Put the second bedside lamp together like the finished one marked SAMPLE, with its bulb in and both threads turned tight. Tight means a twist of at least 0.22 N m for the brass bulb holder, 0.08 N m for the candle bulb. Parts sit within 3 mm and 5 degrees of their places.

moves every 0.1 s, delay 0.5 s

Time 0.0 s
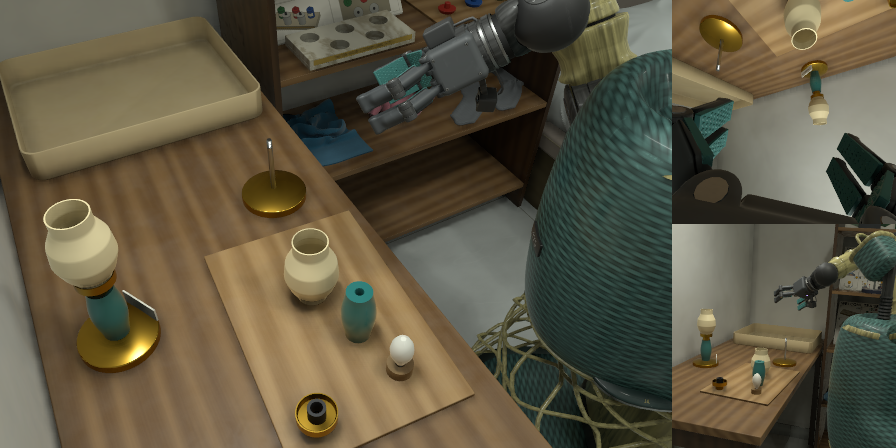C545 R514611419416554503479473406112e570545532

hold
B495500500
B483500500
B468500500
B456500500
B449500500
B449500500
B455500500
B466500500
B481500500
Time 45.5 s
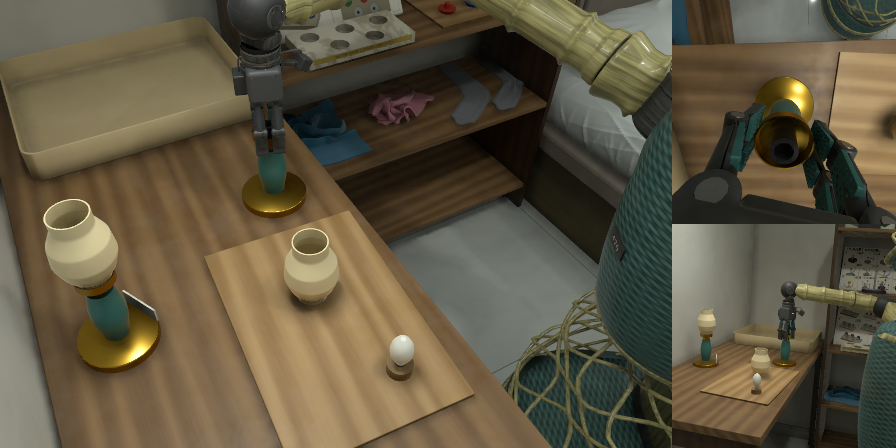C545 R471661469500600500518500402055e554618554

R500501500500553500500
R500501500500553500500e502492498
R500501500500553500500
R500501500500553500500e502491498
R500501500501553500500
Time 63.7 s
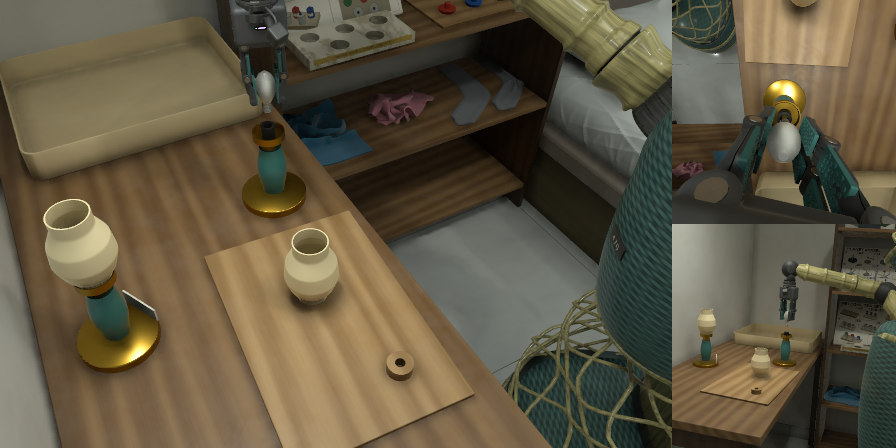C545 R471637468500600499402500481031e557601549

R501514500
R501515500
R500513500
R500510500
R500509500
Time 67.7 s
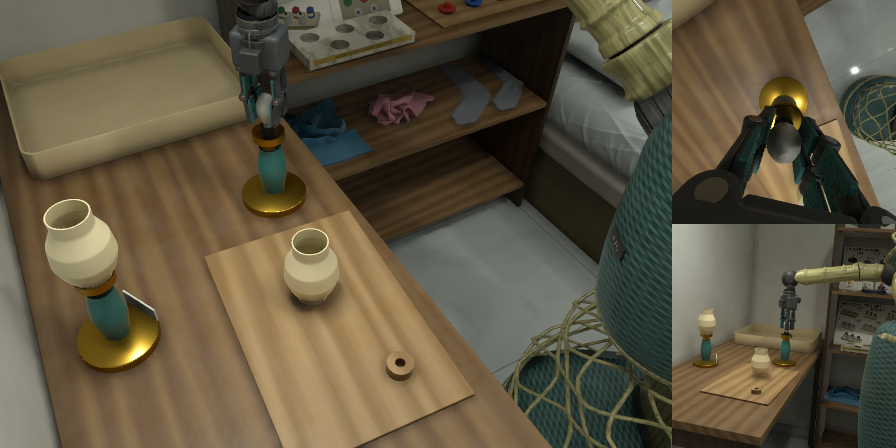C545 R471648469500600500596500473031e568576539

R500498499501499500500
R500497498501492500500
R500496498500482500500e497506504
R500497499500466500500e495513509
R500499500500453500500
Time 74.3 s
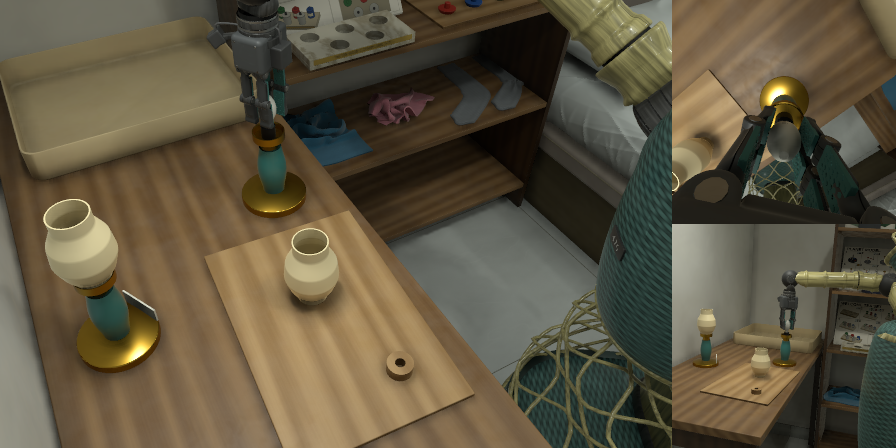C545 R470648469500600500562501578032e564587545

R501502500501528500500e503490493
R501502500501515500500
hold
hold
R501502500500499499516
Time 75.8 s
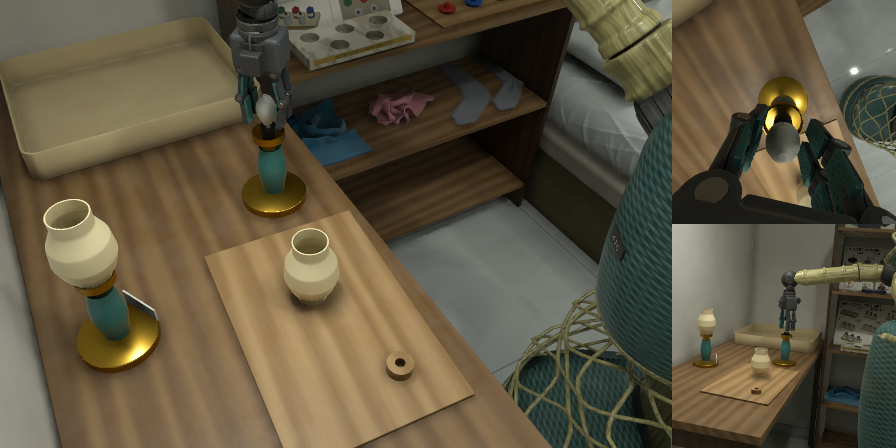C545 R471649469500600500597500474047e567577539

R500500500500447500500e493518509
R500500499500447500500e493517508
R500500499500447499500e494516507
R500500500500447500500e494515506
R500501500500448500500e494515505
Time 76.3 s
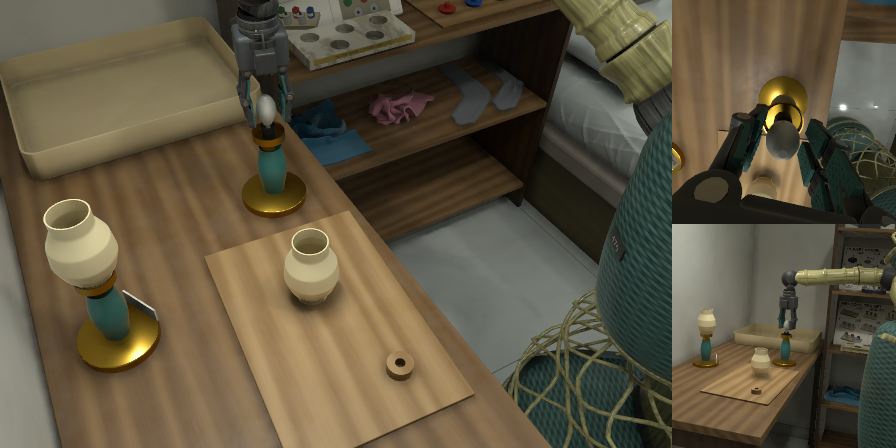C545 R471648469500600500589500545047e565585545

R500500499500448500500e494515505
R500500499500447500500
R501500499500447500500e495513504
R501500500500447500500
R500500500500448500500e495514503
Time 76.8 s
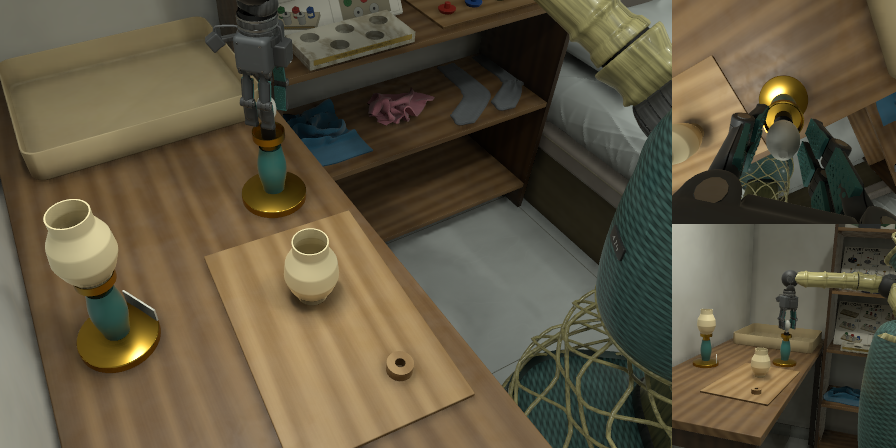C545 R471648469500600500511500599047e561594548

R500500500500448500500
R500500499500447499500e495513502
R500500499500447500500
R500500499500447500500e495512502
R501500499500447500500
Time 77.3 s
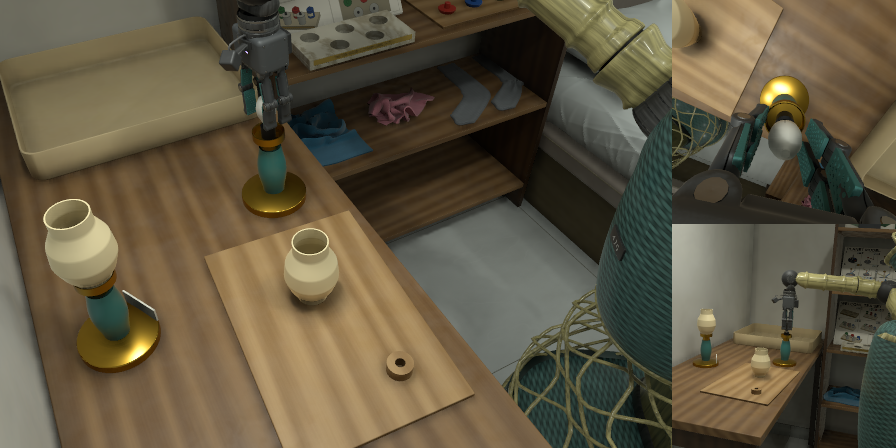C545 R471648469500600500423500564047e559601551

R500500500500448500500e496512502
R500500500500448500500
R500500499500447500500e496511501
R500499499500447500500
R500500499500447499500e496511501
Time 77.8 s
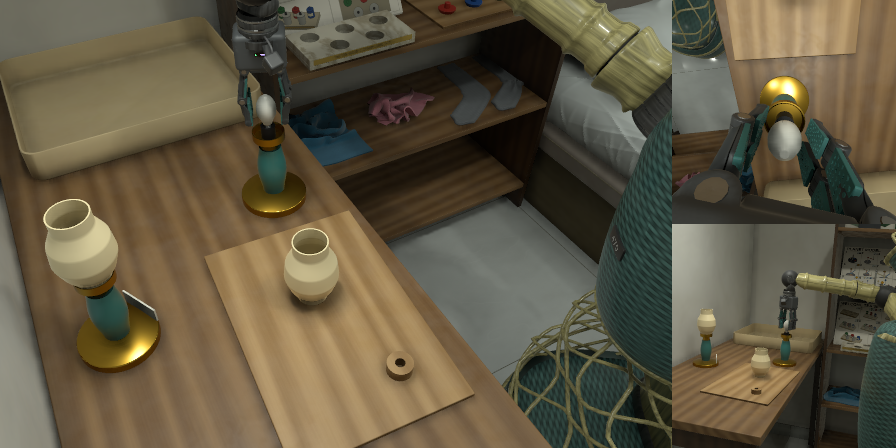C545 R471648469500600500404500471047e557607552

R500500500500448500500
R500501500500458500500e497509501
R501499500500471500500
R500499499500484500500
hold
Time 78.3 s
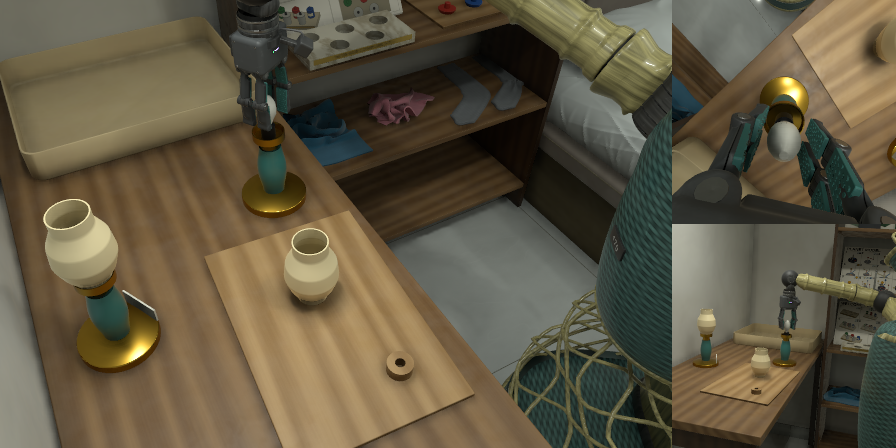C545 R471648469500600500471500404047e555612552

hold
R501500500500500500482
hold
hold
hold
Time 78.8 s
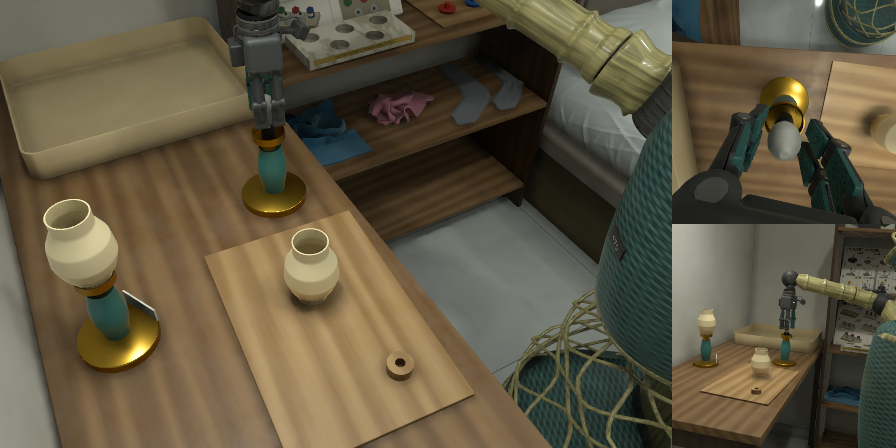C545 R471648469500600500528500404047e554615553

hold
R500500500500506500497
R500501500500514500500e499500499
R500501500500528500500
R500501500500543500500e502494499
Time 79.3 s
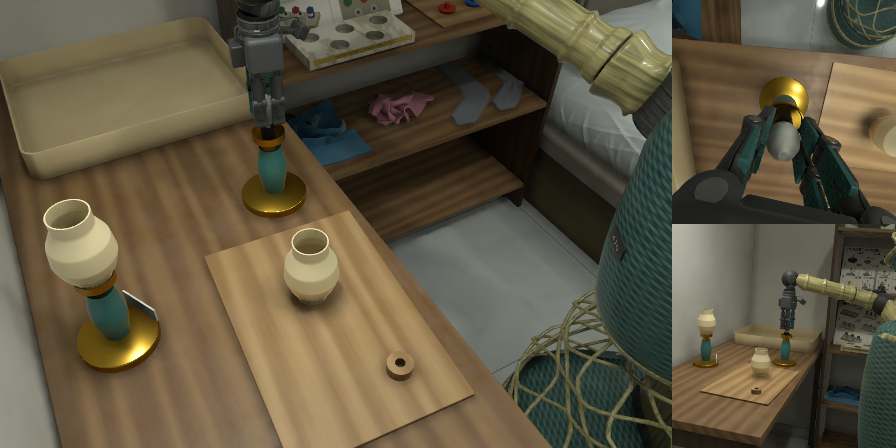C545 R471648469500600500529500404032e554615553

R500501500500551500500
R500501500500553500500e503493500
R500501500500553500500
R500501501501553500500e503491499
R500501501501553500500
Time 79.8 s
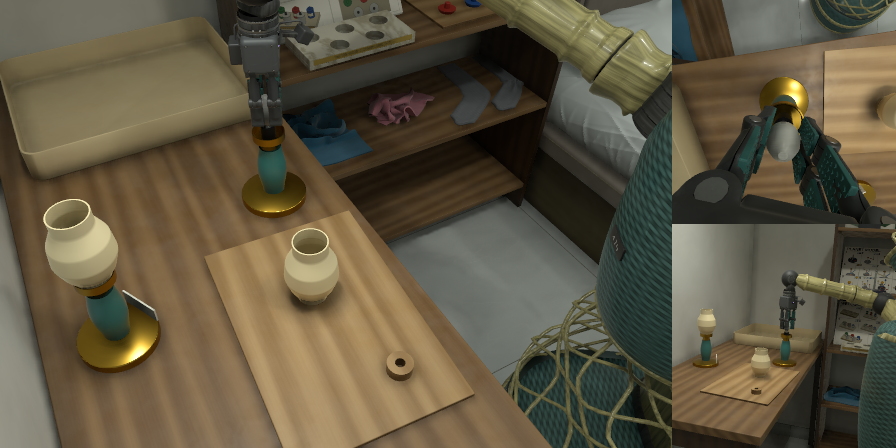C545 R471648469500600500489500401031e554613552

R500501501500553500500e504490499
R501501500500553500500
R501501500501553500500e504490498
R501501500501554500500
R501501500500553500500e505489499
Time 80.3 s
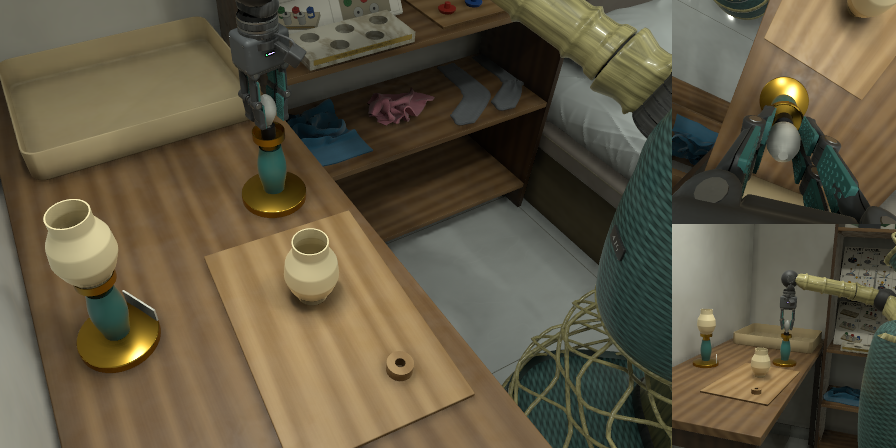C545 R471648469500600500411500454031e556608552

R501501500501553501500e505489499
R501501500501553501500
R501500500500553500500e505487497
R501500500500553500500e504489497
R501500500501553500500
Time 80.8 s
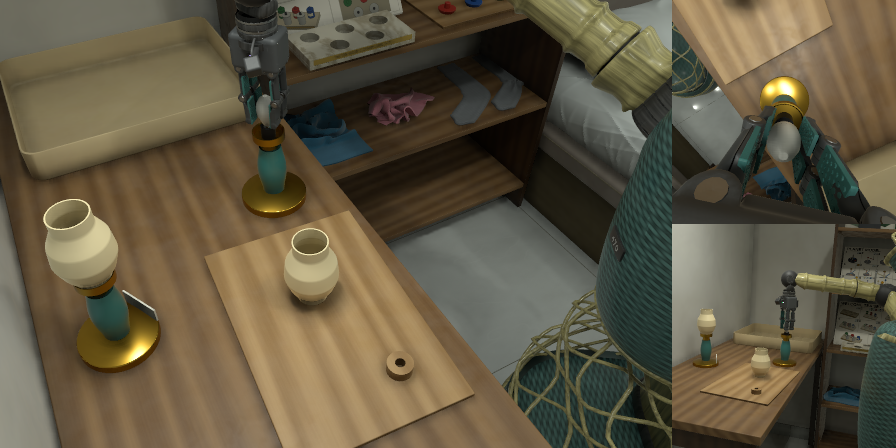C545 R470648469500600500413500550031e558602550

R501500500501553500500e506485495
R501500500500553500500
R501500500500553500500e505486494
R501500500501553500500
R501500500501553500500e505485493
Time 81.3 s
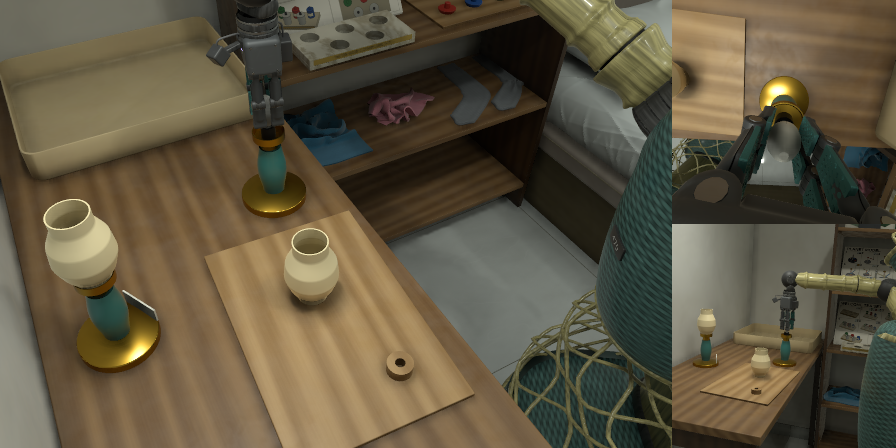C545 R470649469500600500484500599031e560596549

R501500500501553500500
R501500500500553500500e506483491
R501500500500554500500e506483490
R501500500501546500500
R501500500501532500500e504489493
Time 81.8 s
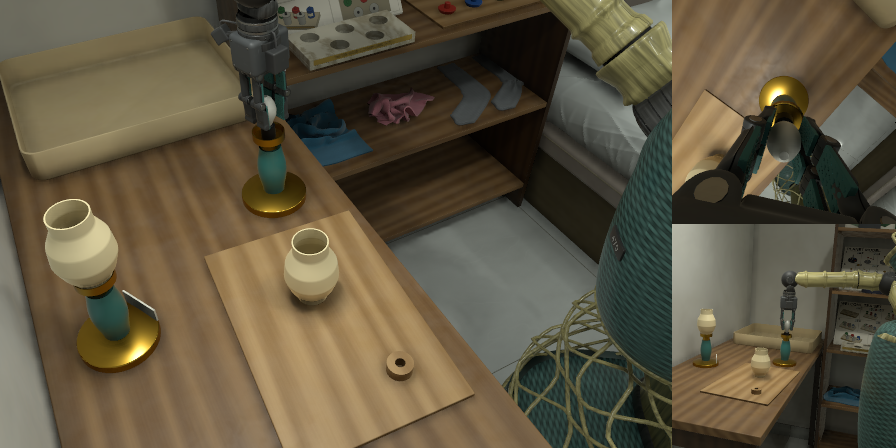C545 R471649469500600500580500560031e564587545

R501500500500517500500
R501500500500507500500
hold
hold
R501500500500499500516
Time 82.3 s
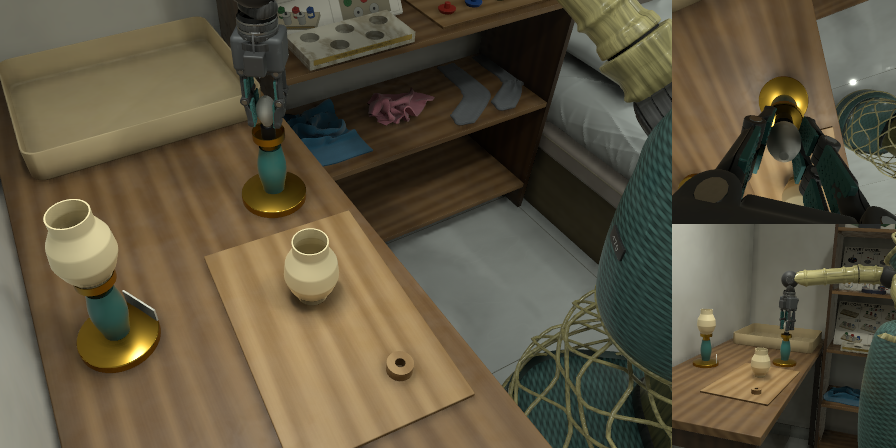C545 R470649469500600500598500479031e567579540

hold
hold
hold
R500499500500498500500
R500499500500491500500
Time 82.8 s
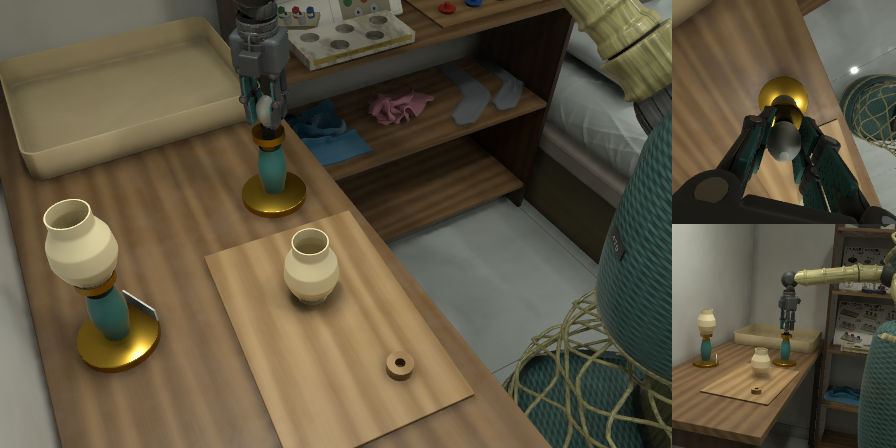C545 R471649469500600500596500473037e567578540

R500499500500481500500e498507505
R500499499500465500500
R500500499500451500500e494517510
R500500500500447500500
R500500500500447500500e493518510
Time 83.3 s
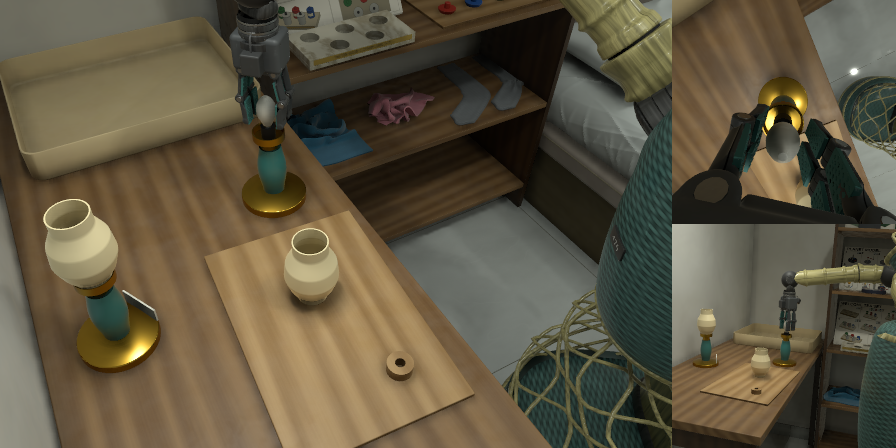C545 R471649469500600500598500478047e567578540

R500500499500447500500
R500500499500447499500e494517507
R500500500500447499500
R500500500500448500500e494517507
R501499499500448500500
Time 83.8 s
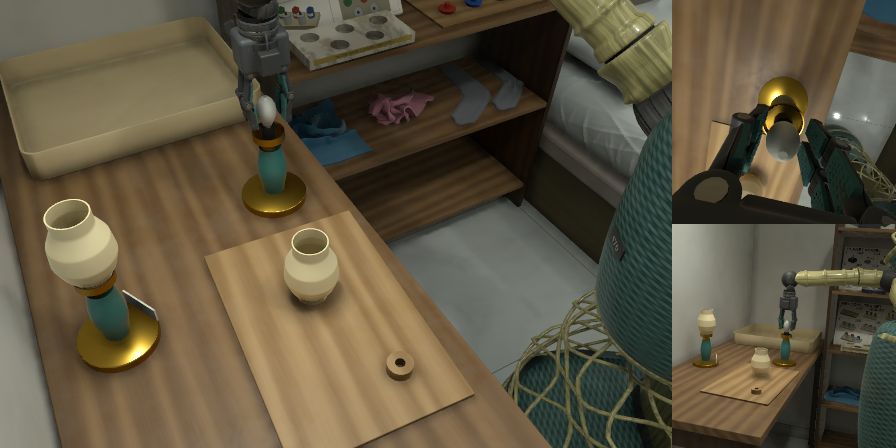C545 R471648469500600500581500558047e564586545

R501501499500447500500e495515505
R500500499500447500500
R500500500500447499500e494515504
R500499500500447499500
R500501500500448500500e495514504
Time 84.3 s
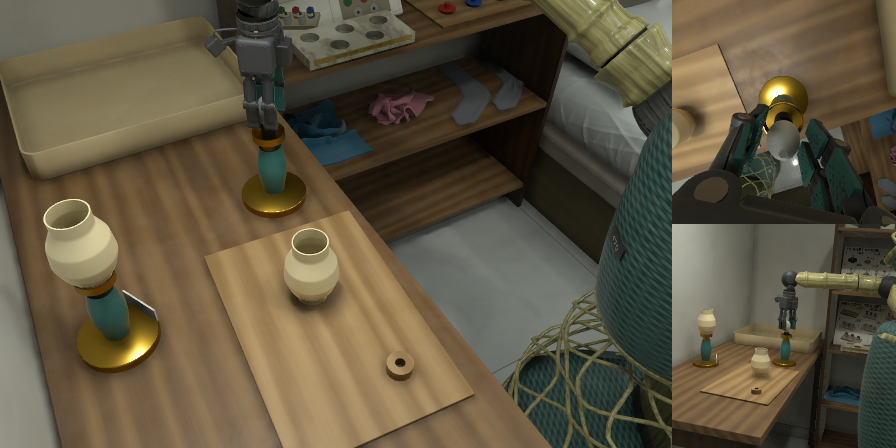C545 R471648469500600500506500600047e561593548

R500500499500448500500
R500500499500447500500e496512502
R500499499500447500500
R501501500500448499500e496513503
R500500500500448500500
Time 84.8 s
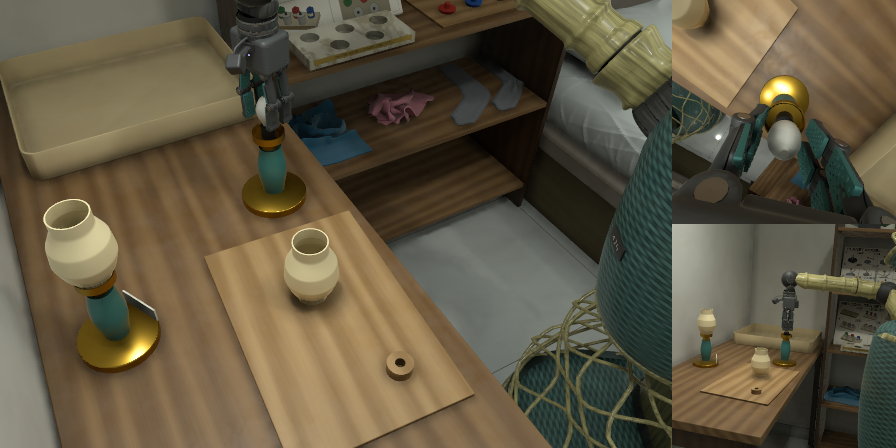C545 R471648469500600500414500551047e558602551

R500500499500447500500e496512502
R500499499500447500500
R500500499500447500500e496511501
R500500500500447499500
R500500500500447499500e496511501
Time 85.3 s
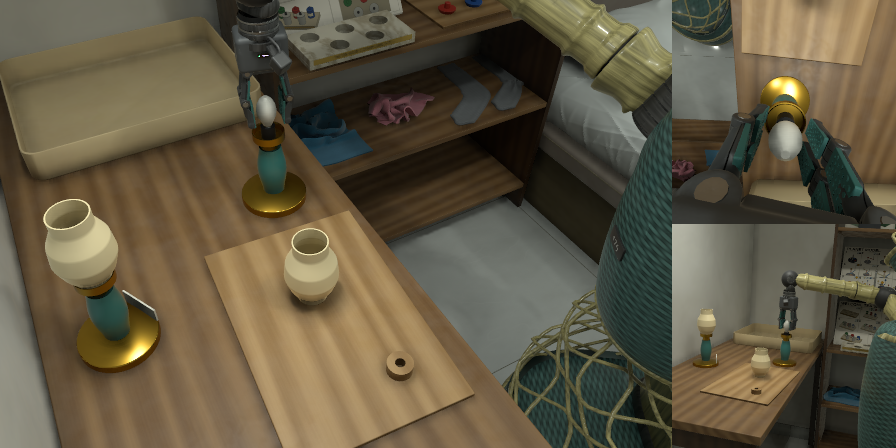C545 R471648469500600500406500466047e557607552

R500499499500450500500
R500501500500462500500e498508501
R501500500500475500500
R501500500500488500500
R500499499500496500500
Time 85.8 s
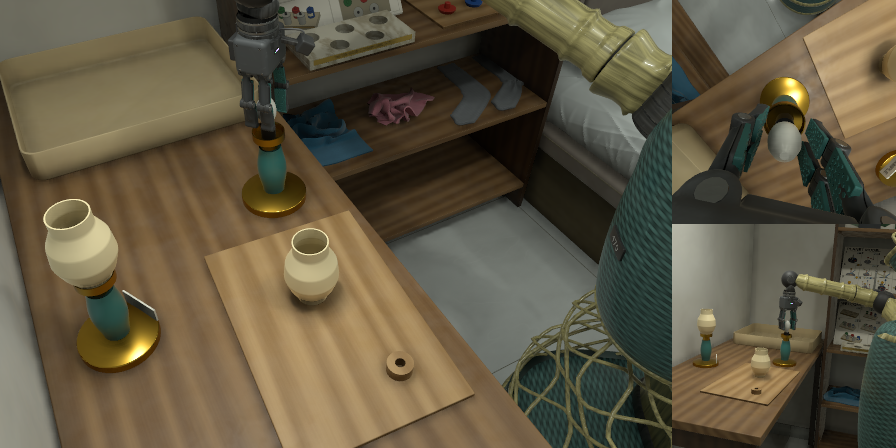C545 R471648469500600500477500403047e555612552

hold
R500500499500500500482
hold
hold
hold
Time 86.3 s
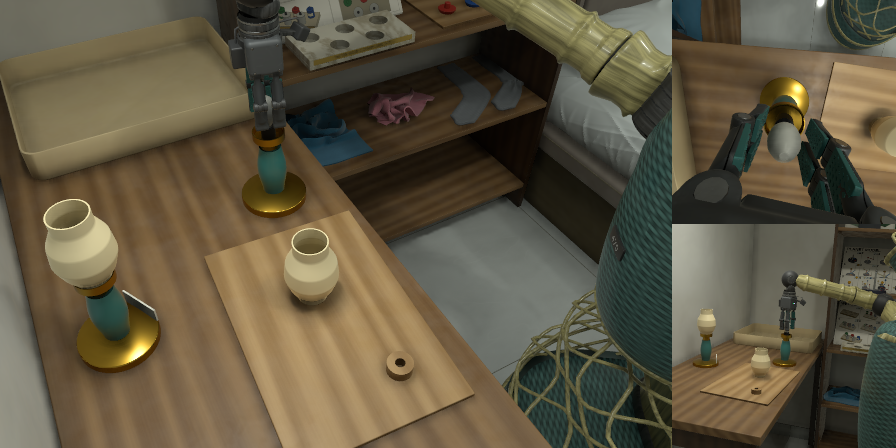C545 R471648469500600500529500404047e554615553

R500500500500502500500
R500501500500508500497
R500502500500518500497e500499500
R500502500500533500500
R500502500500546500500e502494500
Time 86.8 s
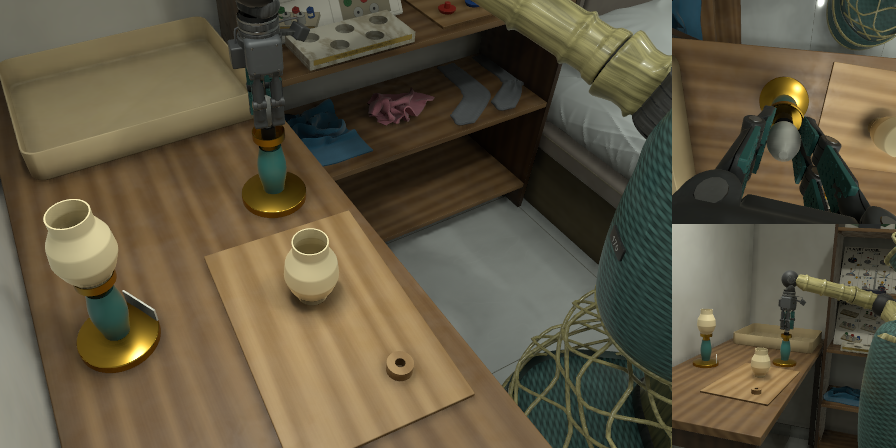C545 R471648469500600500529500404032e554615553

R500502500501552500500
R500502500501553500500e503492499
R500502500500553500500
R500502500500553500500e503492499
R501502500501553500500
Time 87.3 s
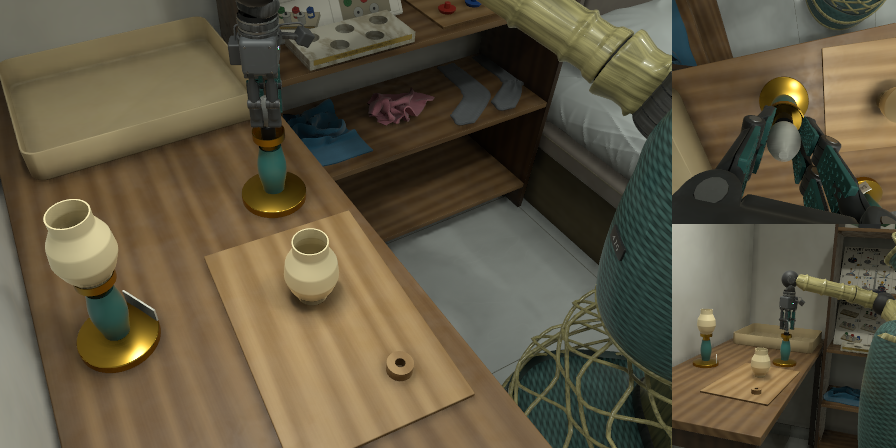C545 R471649469500600500483500401032e554613553

R501502500501553500500e503491499
R501502500500554500500
R501502500500554500500e504490498
R501502500500553500500
R501502500500553500500e504490498
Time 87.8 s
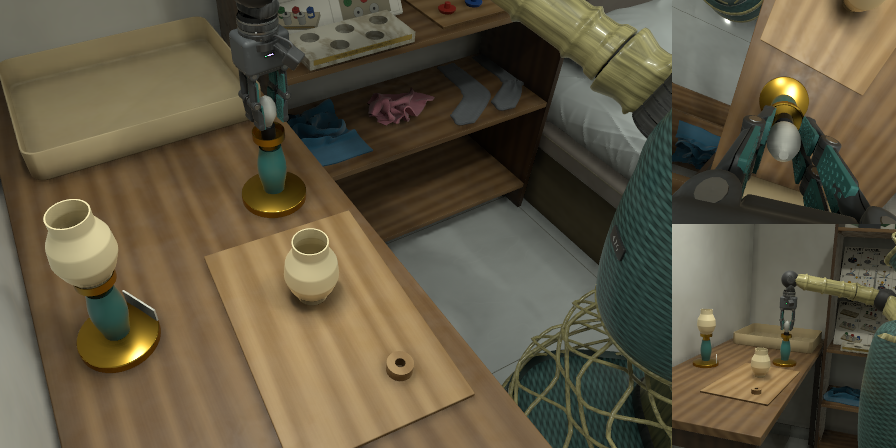C545 R471649469500600500408500460032e556608552

R501502500501553500500
R501502500501553500500e503489497
R501502500500553500500
R501502500500553500500e505488497
R501502500501553500500e505488496
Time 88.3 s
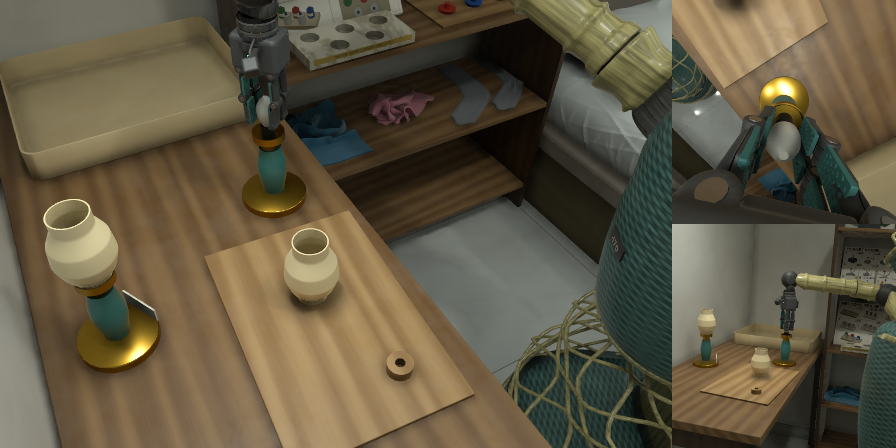C545 R470649469500600500411500546032e558603551

R501501500501553500500
R501501500500554500500e505486495
R501501500500554500500
R501501500501553500500e505485494
R501501500501553500500
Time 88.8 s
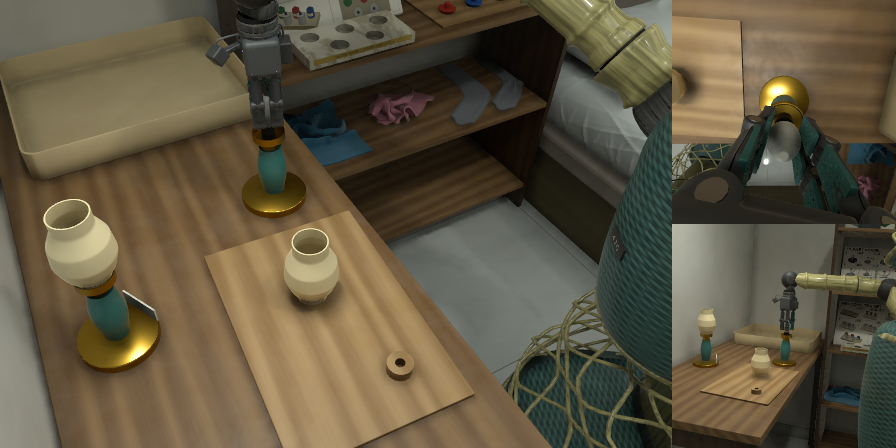C545 R471649469500600500499500600031e561595549

R501501500501553500500e506485493
R501501500501554500500
R501501500501554500500e506483490
R501501500500542500500
R501500500500527500500
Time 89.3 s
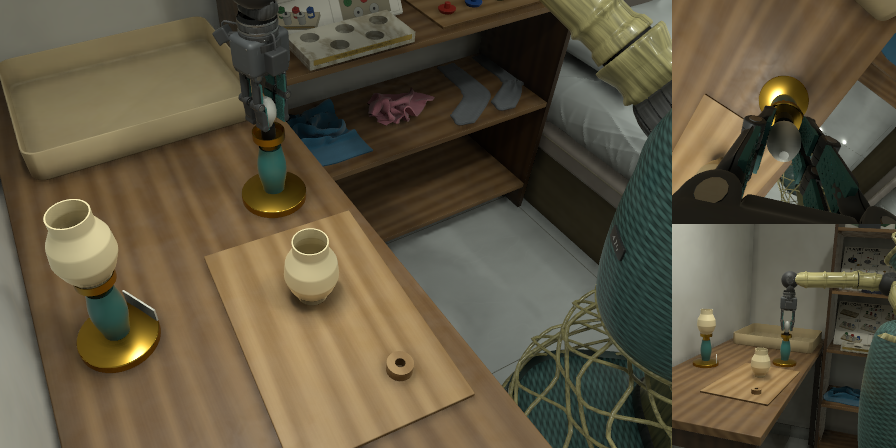C545 R471649469500600500583500555031e564587545

R501500500500514500500
R501500500500506500506
R501500500
hold
hold
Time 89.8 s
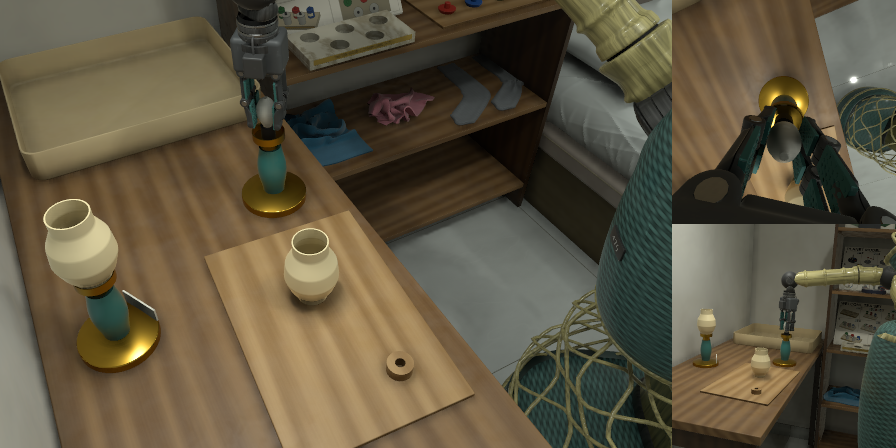C545 R471650469500600500598500478032e566579541

hold
R501500500501500500523
hold
hold
hold
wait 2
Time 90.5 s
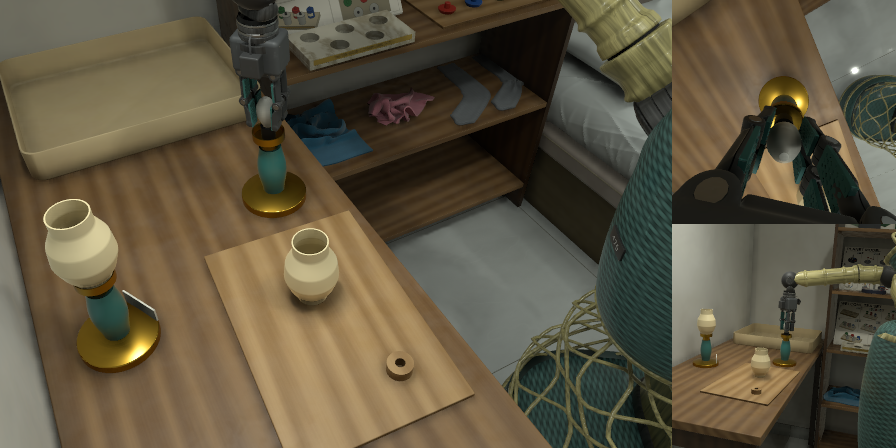C545 R471650469500600500596500473034e566579540

R500489499500492500500e500503503
R500477499499483500500
R502467497499476501500
R504463492499470503525e505497503
R509466482499467505500e505497503
R514475473500467506500e505497503
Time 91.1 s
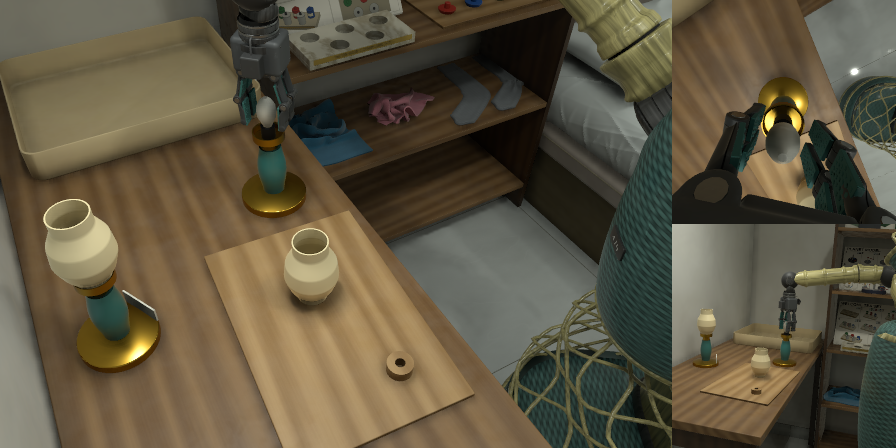C545 R471649469500600500597500475055e567578540

R518486465500468507500e503498502
R520496461500468507500e501501501
R520503461501467508500e498503500
R520507462502467508500e496504500
R519510462502468508500e495504498
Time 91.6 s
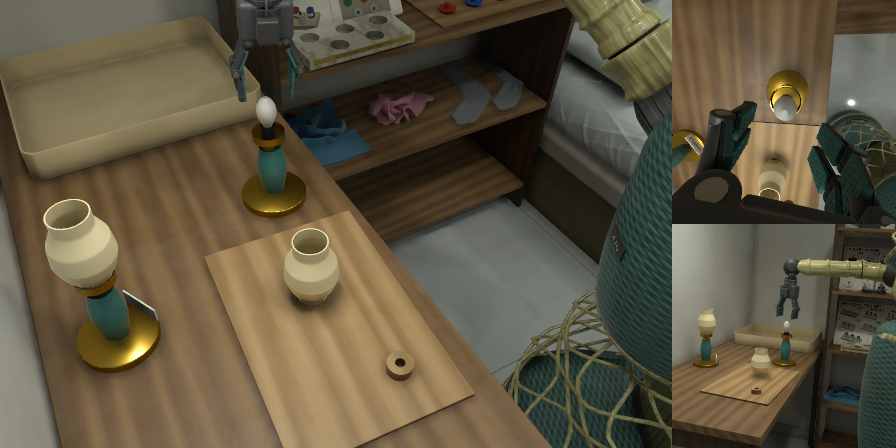C545 R474631462493600497595507532080e569577542

R518512461503468508500e493505496
R518514462504468509500e491505495
R518516463504469509500e490505494
R517518463505469509500e490505492
R515520464506469509500e488506489
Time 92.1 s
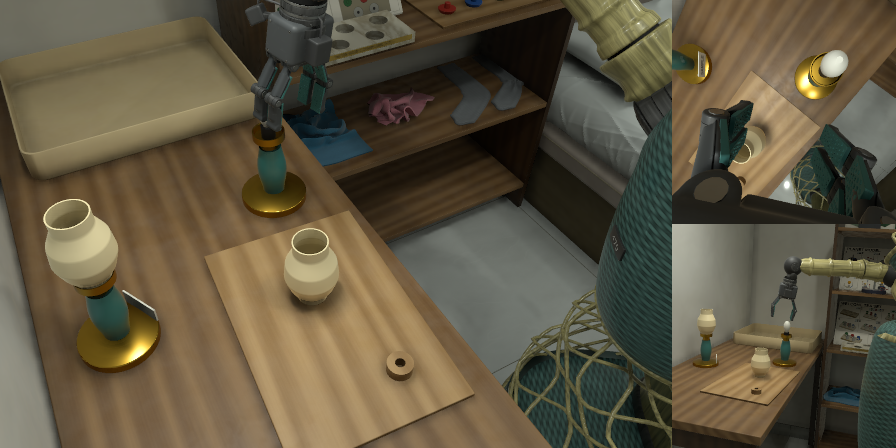C545 R485633441481598493557517580080e568578542

R513523465507469510500e487506488
R511524468507471510500e487506488
R507522476506476508500e488507490
R502518485504483506500e491507494
R500510493502491503500e495505498
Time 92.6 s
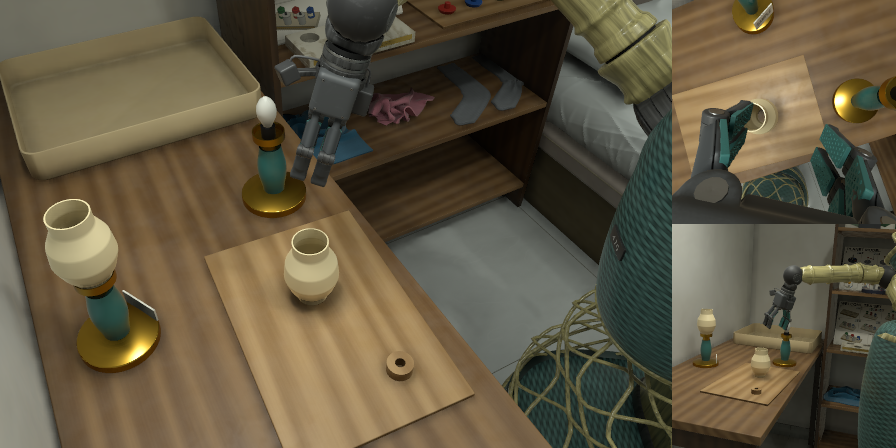C545 R494642421470595488499512599080e562581537

hold
hold
hold
R497509498
R493518496
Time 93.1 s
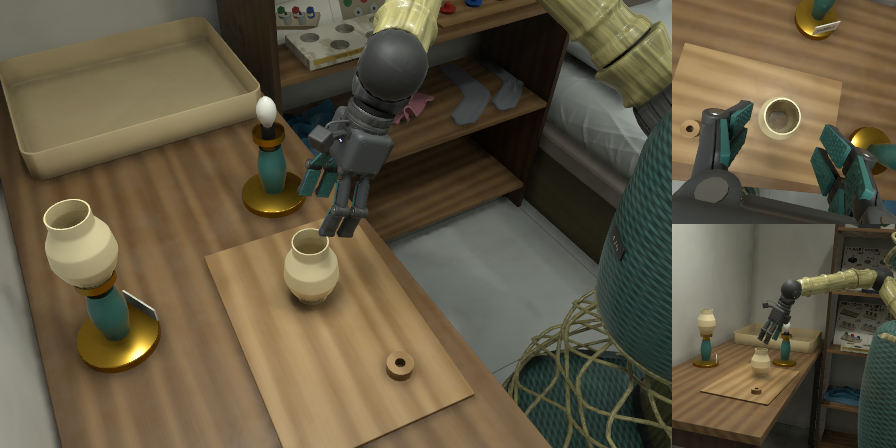C545 R497652410463592485461500592080e557584532

R490526495e489511494
R490527495e488513494
R492523495e490511495
R494515496500499501500
R497507499
hold
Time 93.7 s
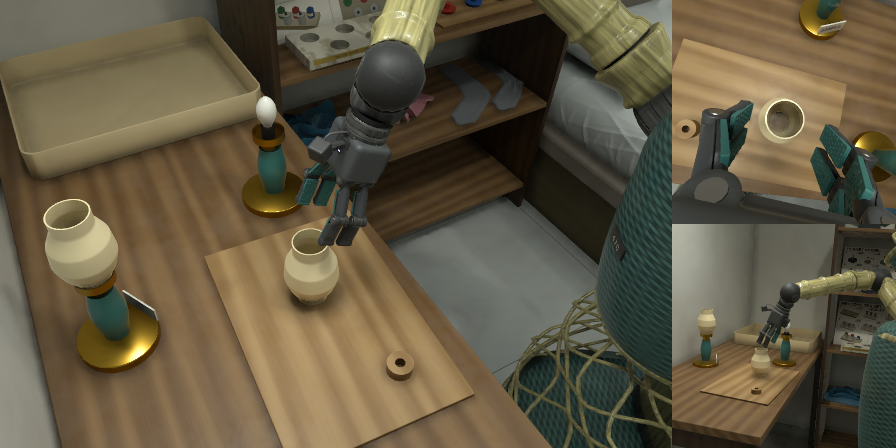C545 R495657409463592484461500592080e554586530

R501500500
R501500499500500500470
hold
hold
hold
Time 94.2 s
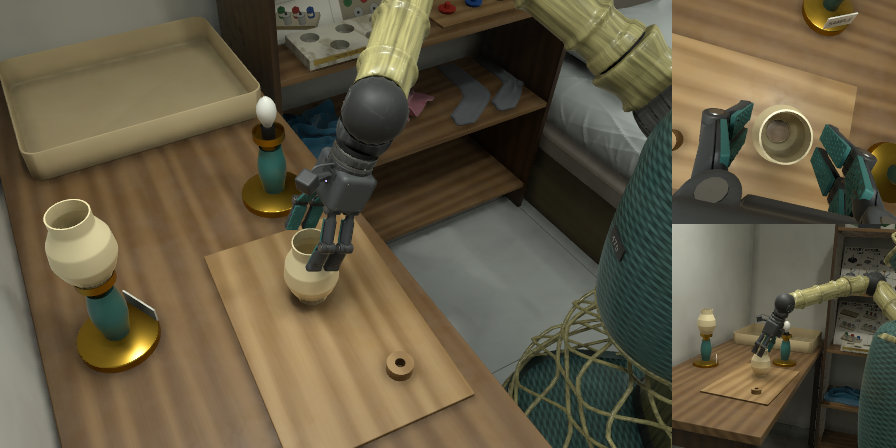C545 R492666407463591484460500592080e551590529

hold
hold
R500500500500500500493
hold
hold
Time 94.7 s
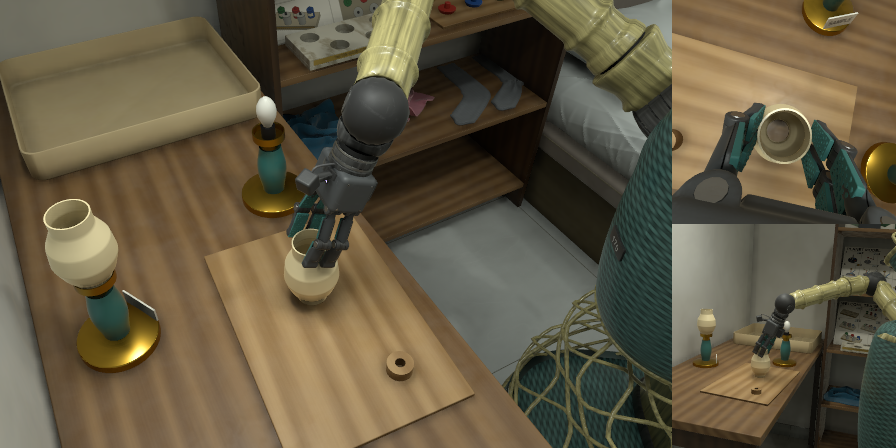C545 R492666407463591484460500592054e551590528

hold
R500500500500500500504
hold
hold
R500490500500501500500
R500478501
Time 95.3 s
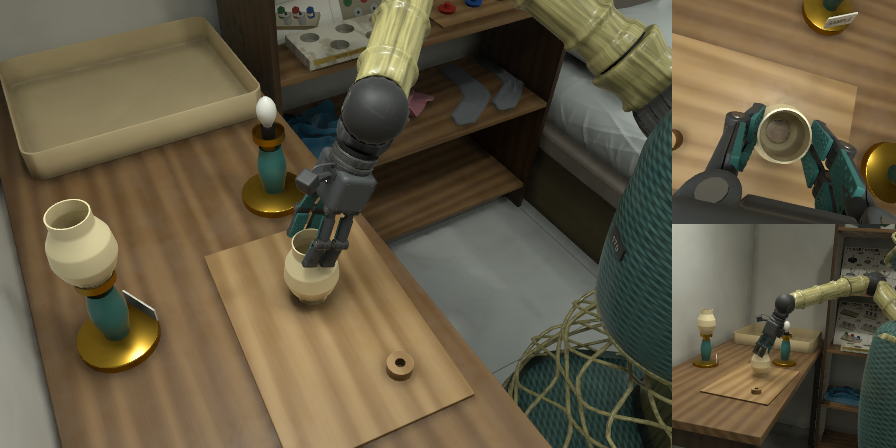C545 R492666407463591484460500592054e551590529

R499464503500503500500e509487502
R497456508501505500500e511485503
R495454514501505500500e514484506
R494454519500505500500e517485509
R492455524500506500500e517488512
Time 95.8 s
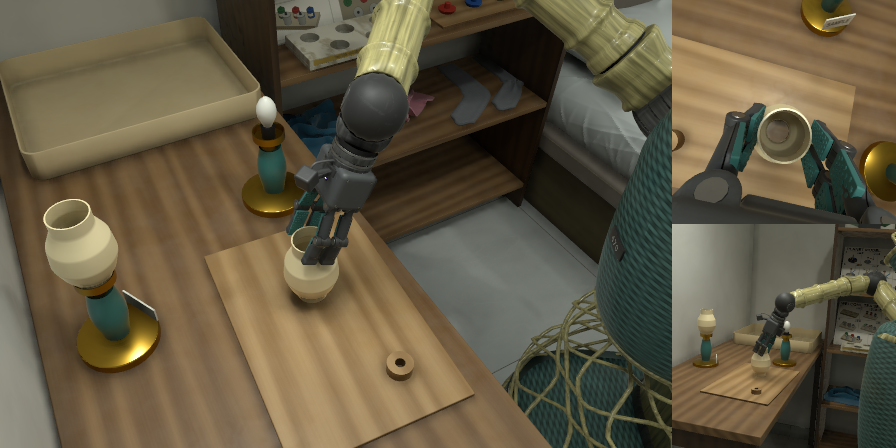C545 R492662408463591484461500592054e553587529

R490458529500506500500e517490513
R489463532500506500500e516492515
R489464535500506500500e516494515
R488467537500506500500e515495515
R487469538501506500500e515496515
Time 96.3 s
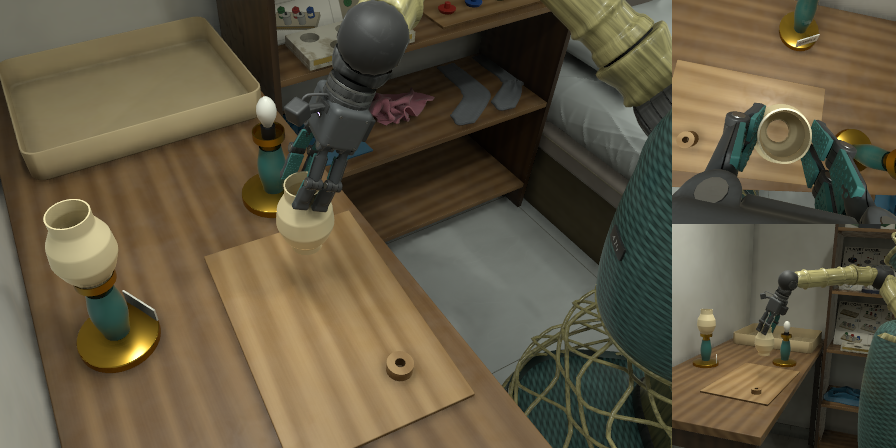C545 R489637416462591488470500595054e560580533

R487471540501506500500e514497515
R487474541500506500500e514500515
R486477543500506501500e513501515
R485480544501506501500e512502515
R485485543501506500500e510503514
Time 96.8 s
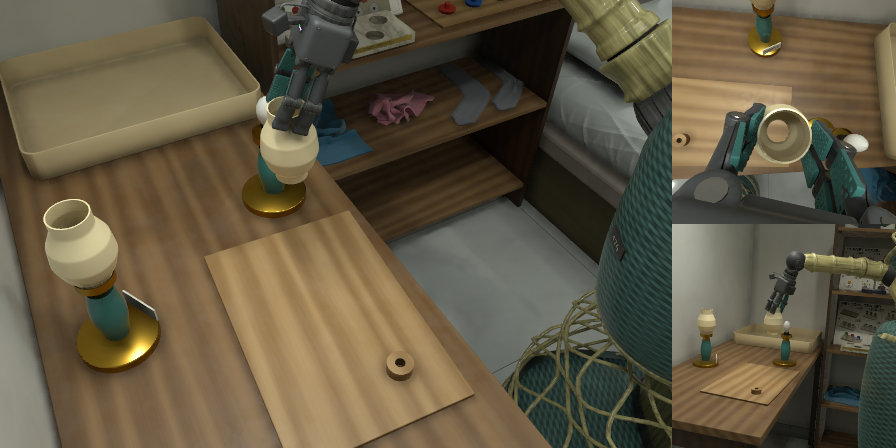C545 R483619435461592492481500598054e569577542

R487491541500505500500e509505514
R490500531500504501500e507505512
R494506520501503501500e504505509
R497506508
R499502501
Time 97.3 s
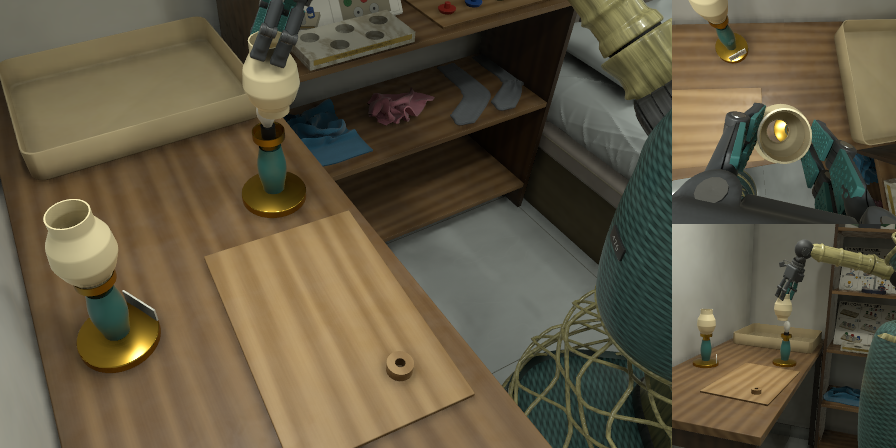C545 R476608457460591496490500600054e574578549

hold
hold
hold
R500509499
R500518498499500500500
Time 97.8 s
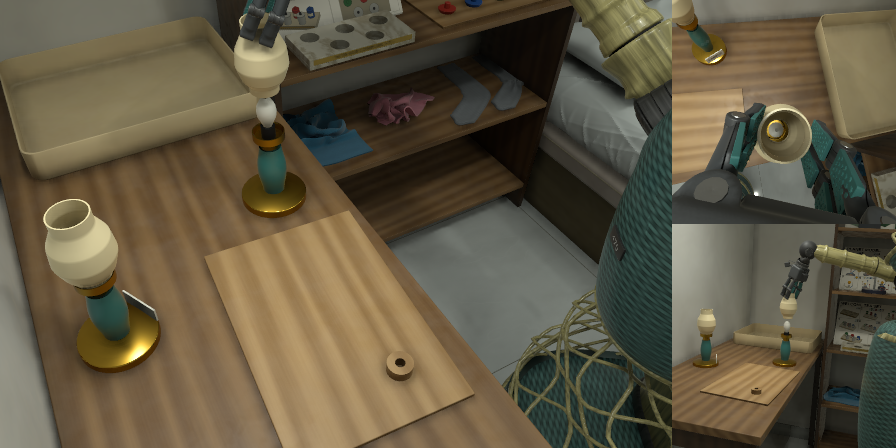C545 R472608469459591499496500600054e577580554

R499526498
R500530500e497512507
R501532500e496513507
R500530500e497511506
R500524499e497508504
R501517499e498506503
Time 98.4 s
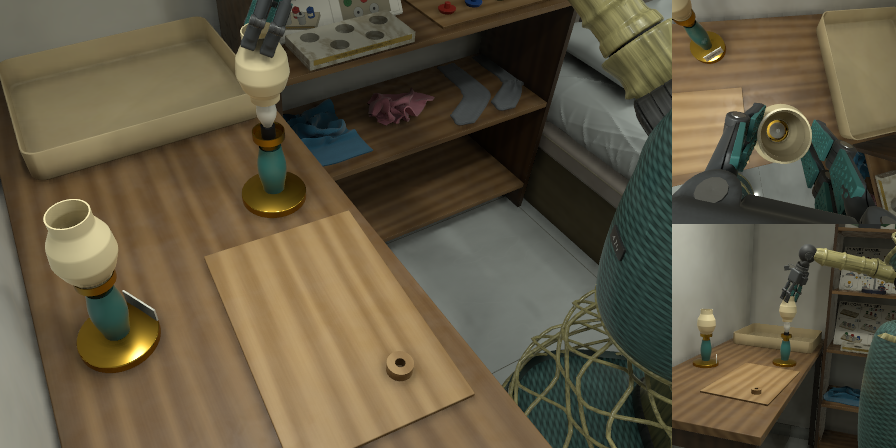C545 R471615468459591498496500600054e577582555

R501511499e498504502
R500508500e499503502
R500505500e499502501
hold
hold
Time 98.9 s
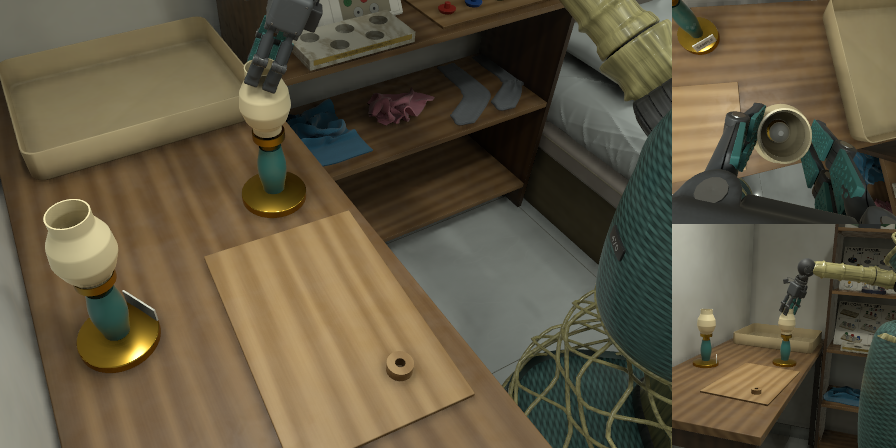C545 R471630468459591498496500600054e575587558

hold
R500501500500500500525
hold
hold
R500500499
hold
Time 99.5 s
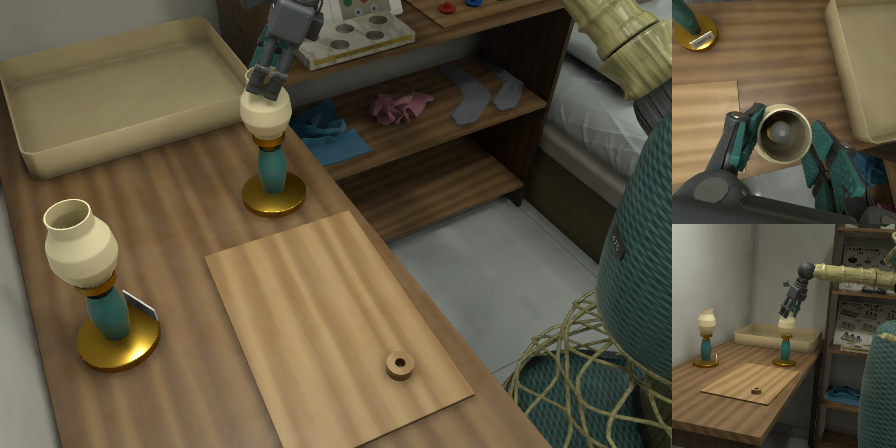C545 R472632468459591498496501600054e575588559

hold
hold
R504490500
R509479500
R515467500e510489500
